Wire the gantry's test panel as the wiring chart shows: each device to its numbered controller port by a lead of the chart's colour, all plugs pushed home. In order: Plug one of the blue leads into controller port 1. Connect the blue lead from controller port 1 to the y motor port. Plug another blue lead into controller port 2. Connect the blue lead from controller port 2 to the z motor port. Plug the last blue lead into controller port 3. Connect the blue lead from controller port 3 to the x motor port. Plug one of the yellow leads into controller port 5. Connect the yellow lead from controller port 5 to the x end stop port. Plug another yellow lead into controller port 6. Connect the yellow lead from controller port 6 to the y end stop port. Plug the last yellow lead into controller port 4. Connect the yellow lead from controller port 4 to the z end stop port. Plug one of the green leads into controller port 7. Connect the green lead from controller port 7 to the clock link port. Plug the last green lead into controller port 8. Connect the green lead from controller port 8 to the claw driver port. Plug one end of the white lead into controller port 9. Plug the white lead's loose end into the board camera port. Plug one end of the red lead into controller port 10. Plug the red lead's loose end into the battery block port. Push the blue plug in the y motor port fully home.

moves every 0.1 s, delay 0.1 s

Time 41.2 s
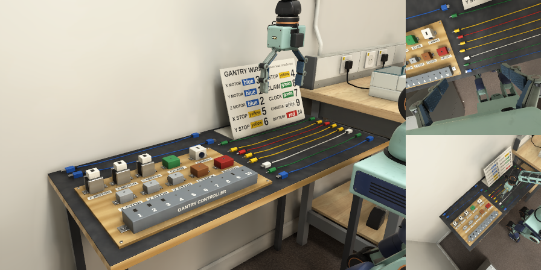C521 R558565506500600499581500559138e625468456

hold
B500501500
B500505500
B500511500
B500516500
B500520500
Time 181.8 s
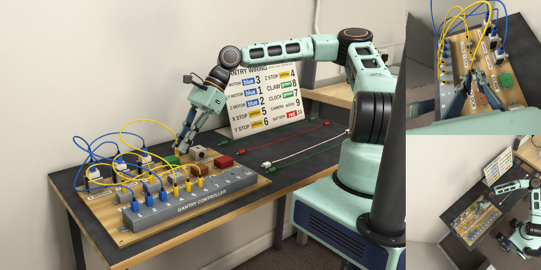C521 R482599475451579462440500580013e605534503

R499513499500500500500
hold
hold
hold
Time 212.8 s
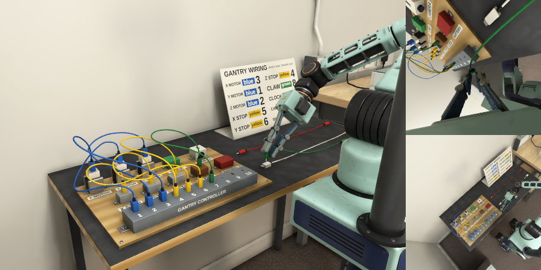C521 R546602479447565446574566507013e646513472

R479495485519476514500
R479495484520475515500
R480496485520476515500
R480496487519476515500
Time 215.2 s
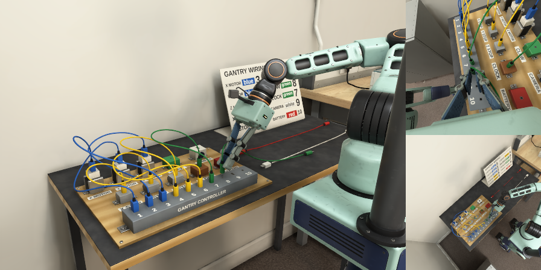C521 R515605465452579461440503580013e635534491

R500506500
R500505500
hold
hold
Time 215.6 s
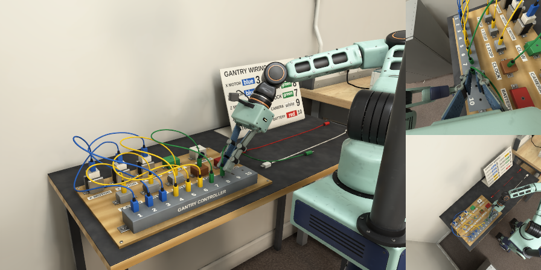C521 R515607465452578461440503580013e635534491

hold
R500504500
R500508500
R500510500
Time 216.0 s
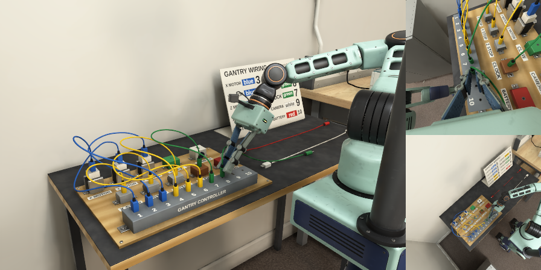C521 R515608465452578461440502580013e635534491

R500512500
hold
R500507500
hold
hold
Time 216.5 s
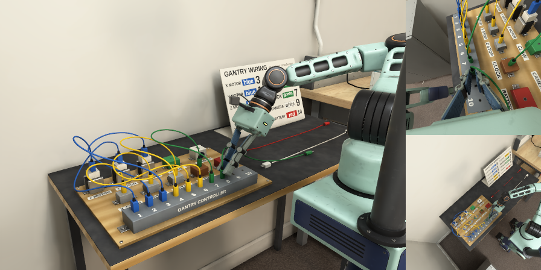C521 R515609466451578461440502580013e635536492

R500503500
R500500500501500498510
R500500500501500499508
hold
hold
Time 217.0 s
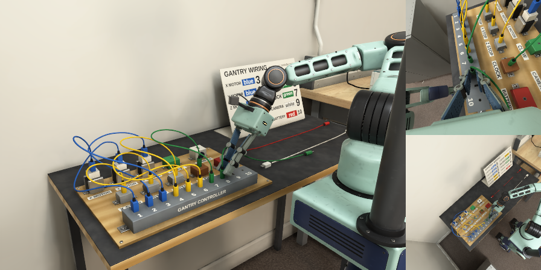C521 R515610466452578461440502580021e635535492

R501498501
R506491504
R513484510500500499500
R522480517502500497500
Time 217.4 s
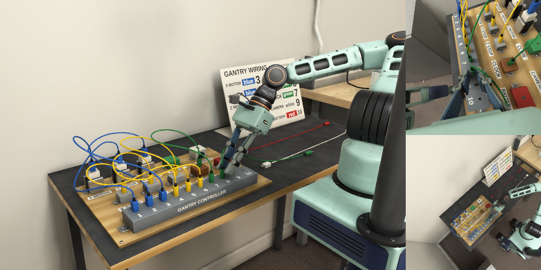C521 R516608466452579462440502580021e636534491

R529480522504500495500e516489483
R536483526506500491500e515482481
R542487531508501488500e510473479
R544490533510501486500e506470479
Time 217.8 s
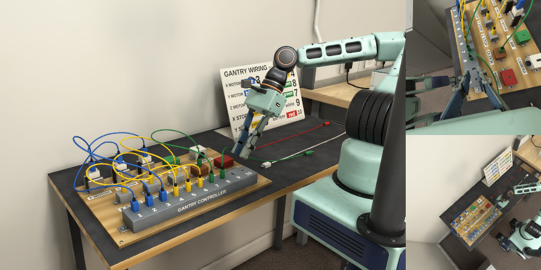C521 R528599476458585467440502580021e644529483

R545492533511500484500e502470481
R546495534511500483500e499472483
R546498535511501484500
R547501535511501484500
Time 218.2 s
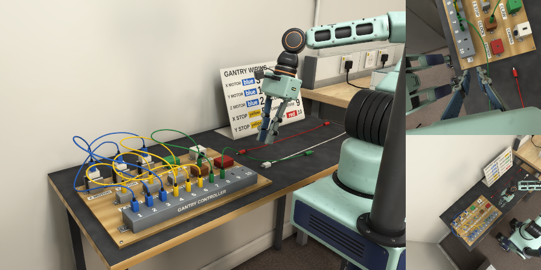C521 R547596491477596482442501581021e646517474

R546503534511501484500
R544504533511501484500e494483491
R543505531511500485500
R537505528509500487500
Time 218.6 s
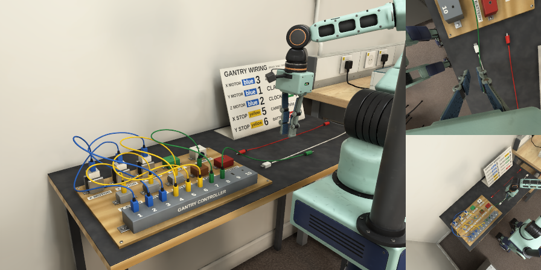C521 R567597506499600498443501582021e645508468

R528504521507501490500
R516502513505500494500
R506501504502500497500
hold
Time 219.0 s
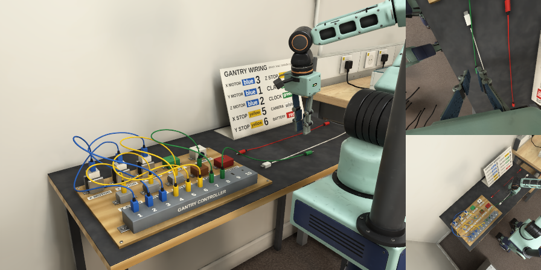C521 R579598516513599509443500582021e643504466

hold
R502505502505501493500e488494506
R503512504509502485500e471488515
R503518505512502479500e454486525
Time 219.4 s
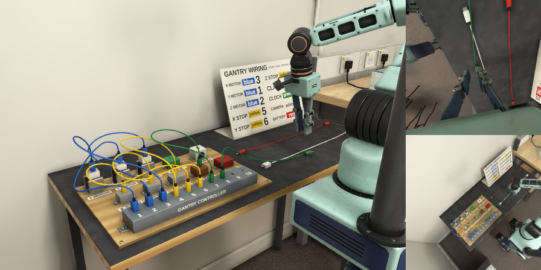C521 R580599516518598512444500583021e640502467

R505521506514503476500e442492534
R504522506515503475500e437505542
R503523505515503475500e436520545
R502522504513502479500e444528539
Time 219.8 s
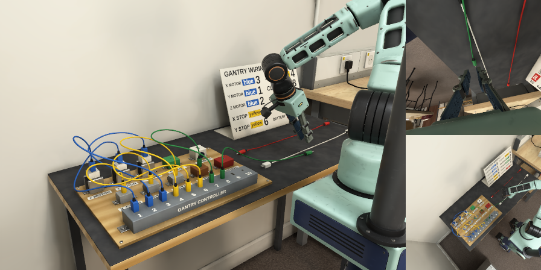C521 R582609519550582529448501585021e617500481

R501518502510501484500e457529530
R500510500506501491500
hold
hold
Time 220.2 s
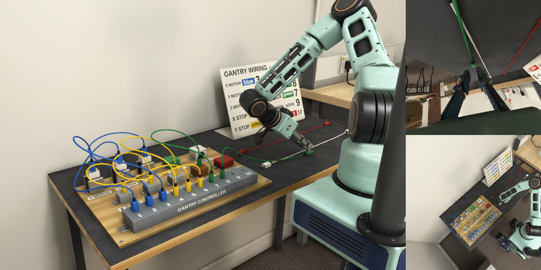C521 R582616520568562539450500587021e598511494

R503506503499499500500
R505512506
R505514506500499500500
R504512504
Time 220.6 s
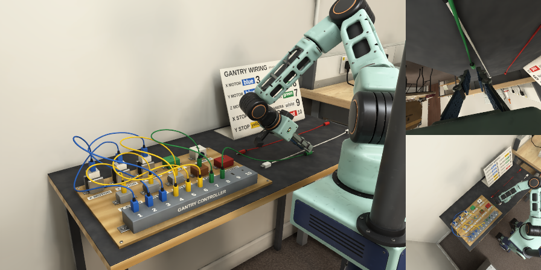C521 R583619521568562539450501587021e598513495

R503510502
R502508501
R501505501
hold
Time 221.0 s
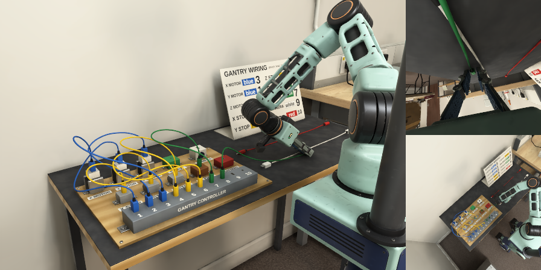C521 R585623522568561540449500586021e598516497

hold
R501503500499500501490
R501503500499500501490
R501503500500500501490
R501502500499500500493
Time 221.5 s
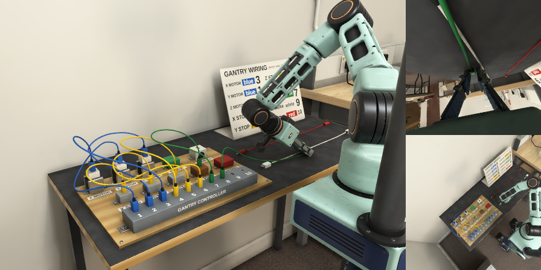C521 R585623523568562540449500586015e598515497

R501502500499500500493
R501502500500500500493
R501502500500500500494
hold
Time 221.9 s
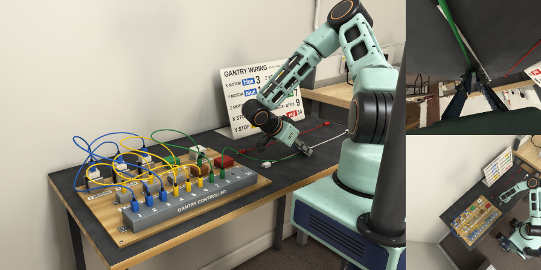C521 R585623523568561540449500586013e598515497

hold
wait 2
R496486497497500504500e512486490
R490469494495499508500e521469478
R484454492492499513500e529457465
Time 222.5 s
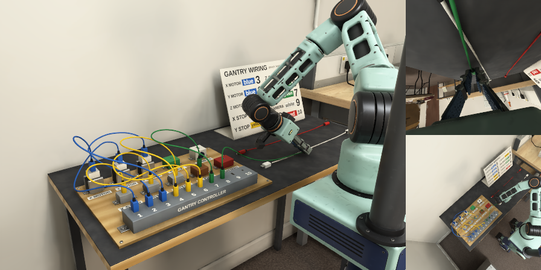C521 R583619522565565539449500586013e600513495

R478447491489500517500e534456456
R472445490487500520500e536465456
R466448489486499521500e533479465
R460453490485498522500e529494479
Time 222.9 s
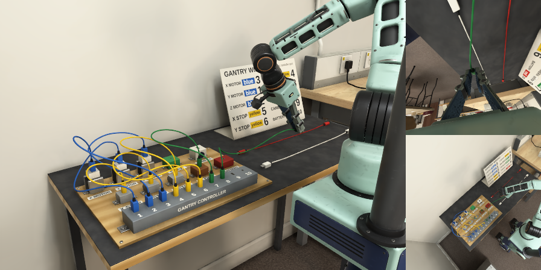C521 R573596517544586526447501585013e614496478

R457460491485498523500e523506493
R454466492484499523500e517514505
R451470492484499523500e511519514
R449476492485499523500e507524520
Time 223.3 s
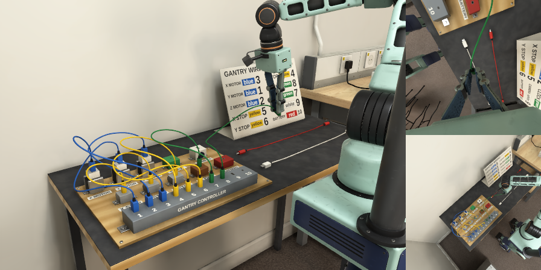C521 R553578513512599505445503583013e625496473

R449482493485499524500
R447488494484498524500
R447494494485498524500
R446500494486499523500
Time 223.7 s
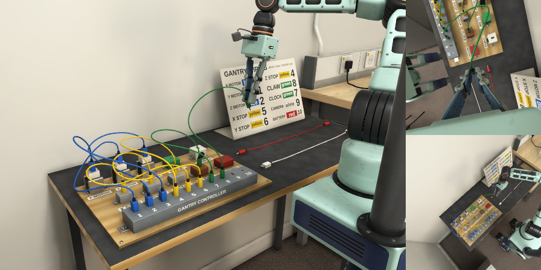C521 R531571509479596481442503581013e626508483

R445504494487499521500e491541528
R444510494489499516500e482537527
R443515493492500512500e475529523
R443521492496500507500e468520519
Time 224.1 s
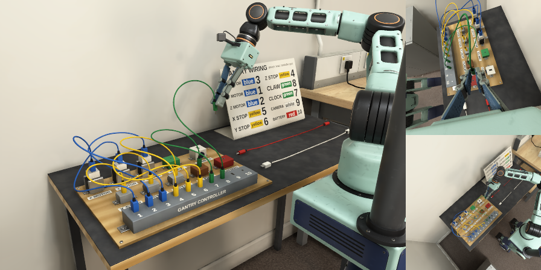C521 R507574506456582463439503579013e620524495

R445527492e463515516
R451535493e463515514
R457541495e466518512
R468544497
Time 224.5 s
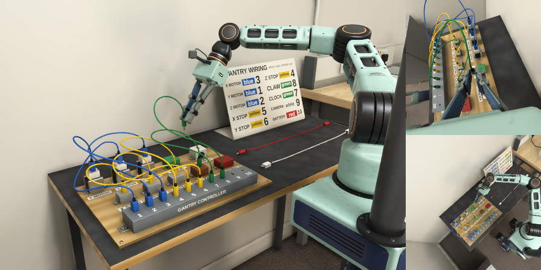C521 R484587502453579461439503579013e604532502

R477543498
R487535499
R494525500
R499513500
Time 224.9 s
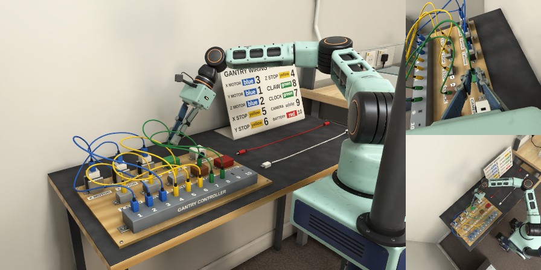C521 R475603501452579461439502579013e594540505

hold
hold
hold
hold
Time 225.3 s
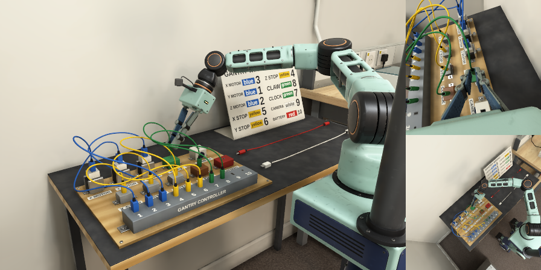C521 R475605501452579462439502580013e594541506

hold
hold
hold
R500504500500500501500
R500507501500500502500
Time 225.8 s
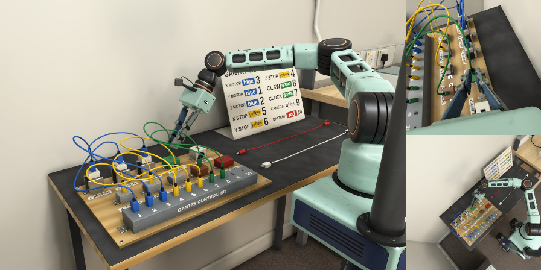C521 R475605501452579462439502580013e594541506

R501507501
R501506500
R500507500
R500507500
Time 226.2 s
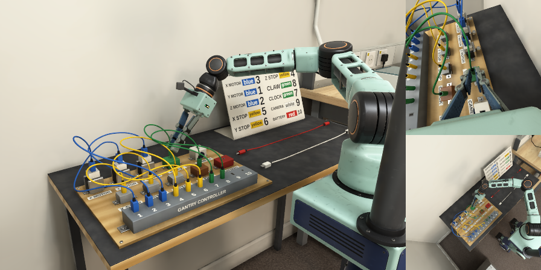C521 R475609501451578462439501580013e595543506

hold
hold
hold
R500506500
R500510500e500508501
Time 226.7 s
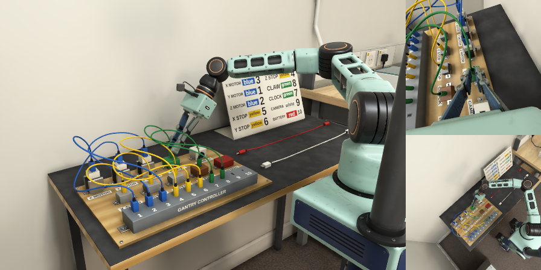C521 R476609501451578462439501580013e595544506

R500512500
R500513500
hold
R500508500
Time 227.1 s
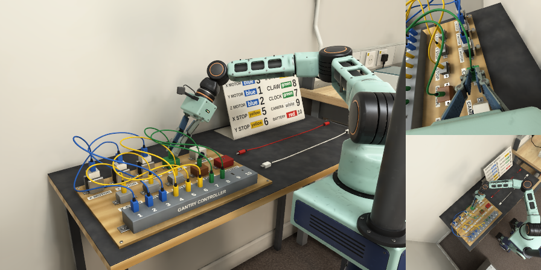C521 R475612501450577461440500580013e595546506

hold
hold
R500504500
R500500500500500498511
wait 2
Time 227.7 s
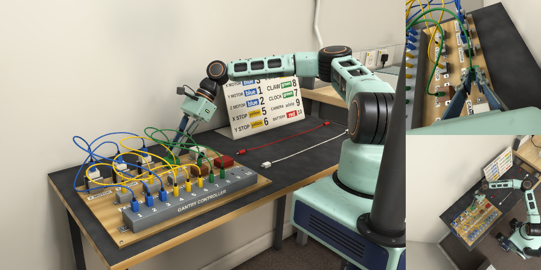C521 R475612501451578461439501580016e595546506

R500499500
R501498501
R507490505500501500500
R513480509499502500500
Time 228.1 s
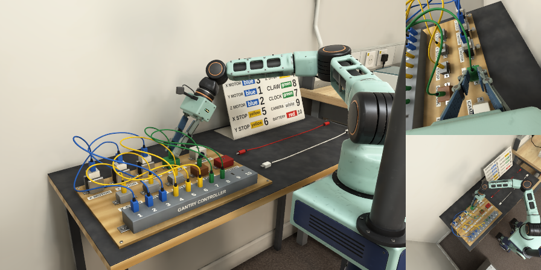C521 R475612501451578461439502580024e595545506

R520471510495506498500
R524466509491510495500
R527464506486516491500e518480493
R528464503481522488500
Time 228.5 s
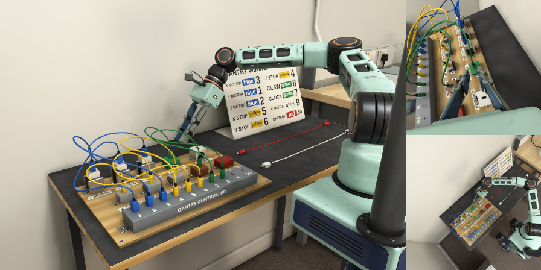C521 R483600505450577461447509584024e602539504

R528465501479524487500
R529465501478524486500
R529466501478525485500
R529468501477525485500
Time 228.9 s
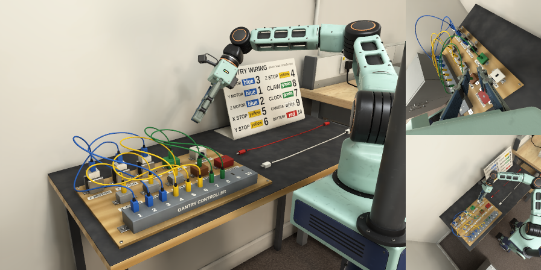C521 R496584507451575456485543589024e610527500

R529471500477525486500e516480485
R529477500478525486500e517483485
R529487500478525485500
R530498500478525485500
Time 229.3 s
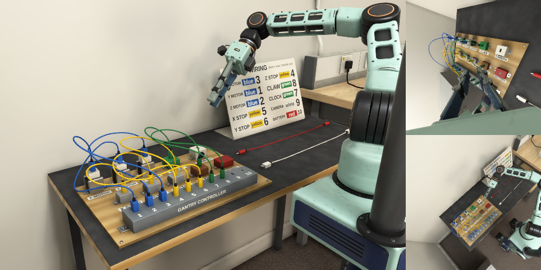C521 R509571507449571451529568567024e618517492

R529510500478524486500
R530520500478525486500
R530528500478525486500
R530531499478525485500e517501491
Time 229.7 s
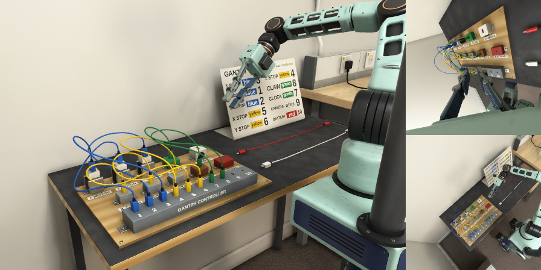C521 R522574508445566449565572525024e626512486

R530533499478526485500
R530533499479525485500
R530532499479525485500
R530531499479525485500
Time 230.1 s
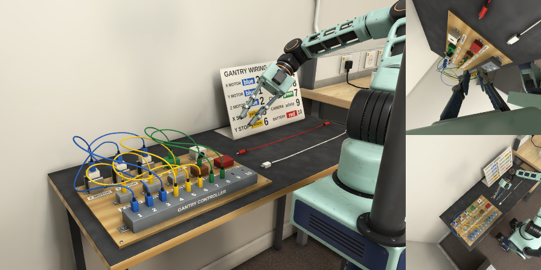C521 R536589508440562450579555473024e633512482

R530531499479525485500
R529531499479524486500
R526532499482522487500e507505498
R521531499485518489500
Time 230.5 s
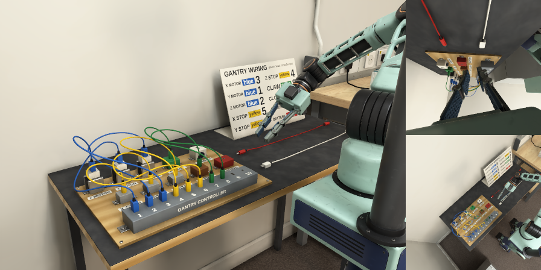C521 R549603507436560453570521431024e636512479

R514527499490512492500
R507521500495506496500
R503512499498502498500
hold
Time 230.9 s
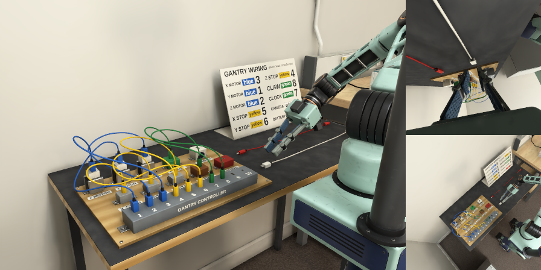C521 R555614507434561456556501417024e638515480

R500500500
hold
R499501500
R497505498500497500500
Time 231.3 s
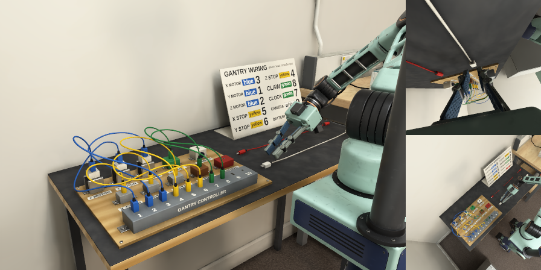C521 R555615507434561456555500417024e638515481

R495510495500494500500
R494512495500494500500
R494512496500495500500
R496510497
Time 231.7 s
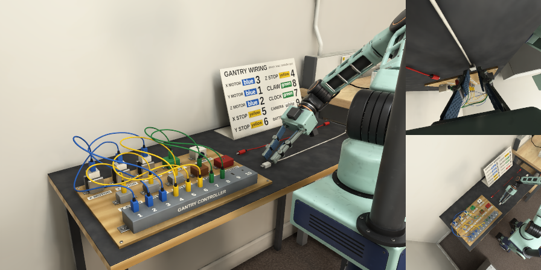C521 R553620505438561451561500421024e636518484

R498508498
hold
hold
R500501500500500500476
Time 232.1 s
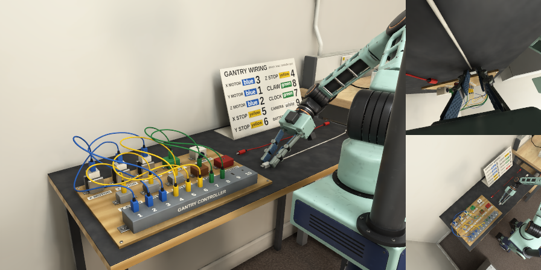C521 R552622505438561450563500422024e635521486

hold
hold
hold
hold
